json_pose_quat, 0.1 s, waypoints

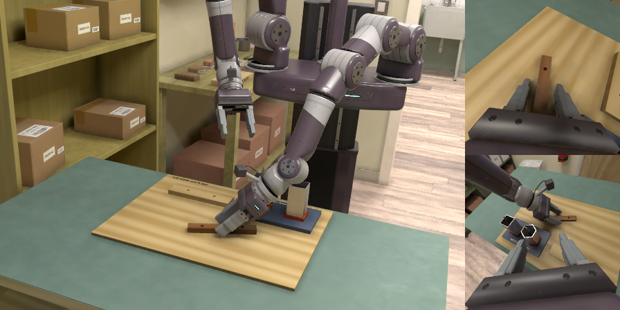R 306 -218 1065, 67 32 -67, 44 -90 1, 66. L 497 -209 888, 18 -70 -70, -97 -24 -1, 50. Camera 1643 23 1544, -91 -17 -37, -21 98 6
{"right": {"position": [0.306, -0.218, 1.065], "rotation": [0.089, -0.890, -0.207, -0.396], "gripper": 0.066}, "left": {"position": [0.497, -0.209, 0.888], "rotation": [0.237, 0.725, -0.567, 0.310], "gripper": 0.050}}

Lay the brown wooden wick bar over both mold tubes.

{"right": {"position": [0.306, -0.219, 1.065], "rotation": [0.091, -0.888, -0.213, -0.397]}, "left": {"position": [0.496, -0.208, 0.889], "gripper": 0.018}}
